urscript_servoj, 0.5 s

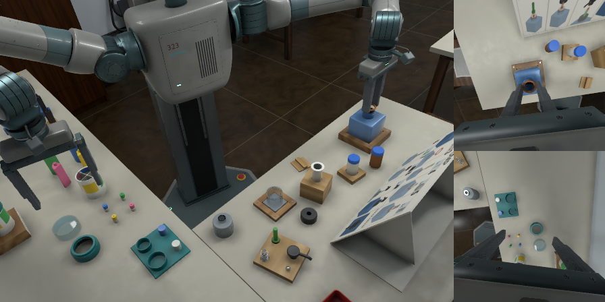R joints -8 125 8 119 120 -72 29, 437 -453 259, 0 0 -100, 0 -100 0, 128. L joints 94 79 -89 123 -87 94 -122, 451 442 137, 0 0 -100, 24 -97 1, 36. Torso joints 648. Base. Camera 1116 -310 833, -70 26 -67, 44 89 -11
servoj([-0.1399, 2.1773, 0.1346, 2.0792, 2.0980, -1.2647, 0.5113]) # right
rq_move(0) # right
servoj([1.6412, 1.3786, -1.5493, 2.1468, -1.5106, 1.6323, -2.1271]) # left
rq_move(184) # left
set_torso([0.648])
set_base([0.000, 0.000, 0.0000])

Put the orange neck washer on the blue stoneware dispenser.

servoj([1.6181, 1.3877, -1.5560, 2.1560, -1.5292, 1.6099, -2.1289]) # left
rq_move(189) # left
set_base([0.000, 0.000, -0.0004])
